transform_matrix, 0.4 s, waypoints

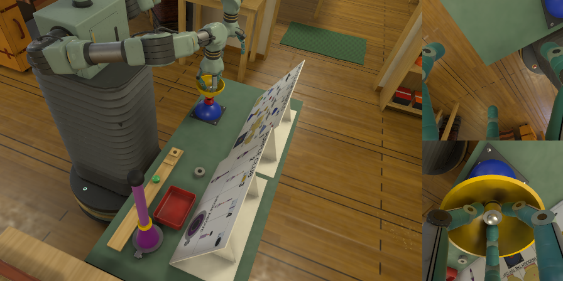R 467 142 141, 0 0 -100, 99 16 0, 29, tips 0 -22 147, 19 11 147, -20 11 147. L 454 358 190, 0 0 -100, 0 -100 0, 133, tips 0 75 147, 64 -37 147, -65 -37 146. Base. Camera 810 -808 915, -21 64 -74, 92 38 7
right matrix: -0.164 0.987 0.002 0.467 0.987 0.164 -0.004 0.142 -0.005 0.001 -1.000 0.141; gripper: 0.029; thumb: 0.000 -0.022 0.147; index: 0.019 0.011 0.147; middle: -0.020 0.011 0.147
left matrix: 1.000 0.002 0.000 0.454 0.002 -1.000 -0.002 0.358 0.000 0.002 -1.000 0.190; gripper: 0.133; thumb: 0.000 0.075 0.147; index: 0.064 -0.037 0.147; middle: -0.065 -0.037 0.146
base: 0.000 0.000 0.000

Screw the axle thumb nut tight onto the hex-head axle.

right matrix: -0.176 0.984 0.001 0.467 0.984 0.176 -0.005 0.142 -0.005 0.000 -1.000 0.141; gripper: 0.007; thumb: 0.000 -0.015 0.145; index: 0.012 0.007 0.145; middle: -0.013 0.008 0.146
left matrix: 1.000 0.002 0.000 0.454 0.002 -1.000 -0.002 0.359 0.000 0.002 -1.000 0.190; index: 0.064 -0.038 0.146; middle: -0.065 -0.037 0.147
